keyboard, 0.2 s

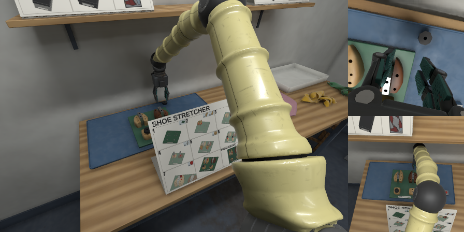R -79 536 837, 1 100 -1, 95 0 32, 52. Base. Head -31 39. Camera 639, 0 63 77, 100 0 0

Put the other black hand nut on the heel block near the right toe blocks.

> d9 f14 w37 q13
